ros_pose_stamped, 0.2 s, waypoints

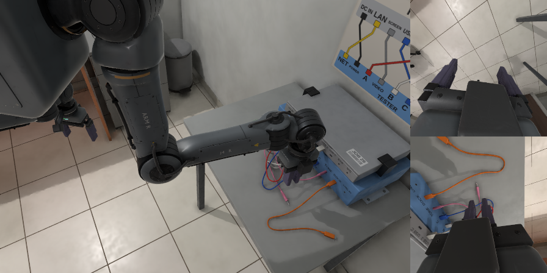R 134 -612 891, -8 -5 -100, -51 86 0, 17. L 220 120 820, 0 0 -100, 0 -100 0, 94. Base. Camera -342 -443 1604, 63 12 -77, 19 -98 1
right_pose: {position: {x: 0.1339, y: -0.6121, z: 0.8910}, orientation: {x: 0.262, y: -0.964, z: 0.013, w: 0.047}}
right_gripper: {position: 0.0168}
left_pose: {position: {x: 0.2200, y: 0.1195, z: 0.8203}, orientation: {x: 1.000, y: 0.000, z: 0.000, w: 0.000}}
left_gripper: {position: 0.0940}
base: {forward: 0.0000, left: 0.0000, turn_left: 0.000}

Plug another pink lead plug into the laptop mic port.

right_pose: {position: {x: 0.1334, y: -0.6140, z: 0.8710}, orientation: {x: 0.248, y: -0.967, z: 0.012, w: 0.049}}
left_pose: {position: {x: 0.2202, y: 0.1196, z: 0.8204}, orientation: {x: 1.000, y: 0.000, z: 0.000, w: 0.000}}
